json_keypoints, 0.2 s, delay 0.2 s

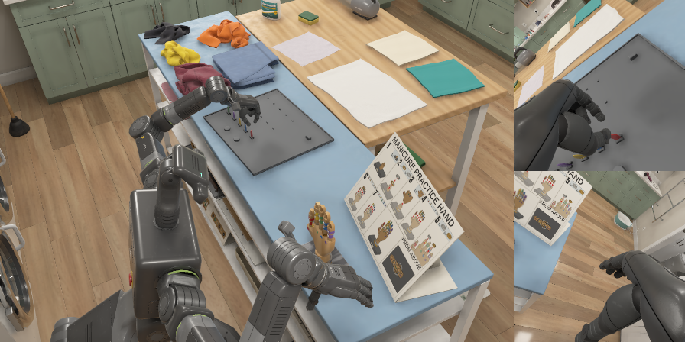R 411 -399 323, 0 0 -100, 100 0 0, 96, tips 15 -12 123, 21 106 124, 4 106 125, -13 107 122, -28 104 102. L 434 558 99, 8 2 -100, -95 -29 -9, 4, tips 15 -33 124, 16 -61 125, 7 -44 74, -10 -40 66, -21 -39 59. Base. Camera 145 -986 1296, 14 72 -68, 97 -24 -5
{"right": {"points": [411.0, -398.9, 443.3, 353.5, -398.7, 323.1, 469.5, -398.6, 323.5], "thumb": [15.0, -12.1, 123.1], "index": [21.1, 105.7, 124.2], "middle": [4.0, 106.3, 125.3], "ring": [-12.5, 106.7, 121.6], "little": [-28.1, 104.4, 102.2]}, "left": {"points": [424.3, 555.5, 218.1, 422.7, 554.9, 97.5, 445.7, 562.0, 99.6], "thumb": [15.1, -33.0, 123.9], "index": [15.9, -60.8, 125.0], "middle": [6.6, -43.6, 73.8], "ring": [-10.3, -40.3, 65.7], "little": [-21.4, -38.9, 59.4]}, "base": [0.0, 0.0, 0.000]}

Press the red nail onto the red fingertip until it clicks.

{"right": {"points": [410.6, -398.8, 442.9, 352.9, -398.5, 322.8, 468.9, -398.5, 323.1], "thumb": [14.9, -12.0, 123.1]}, "left": {"points": [421.7, 573.4, 187.8, 420.2, 573.2, 67.2, 443.4, 580.3, 69.3], "thumb": [15.2, -32.9, 123.9], "index": [15.7, -61.1, 125.0], "middle": [6.6, -43.5, 74.5], "ring": [-10.3, -40.2, 66.5], "little": [-21.2, -38.9, 59.5]}, "base": [-0.1, -0.1, 0.000]}
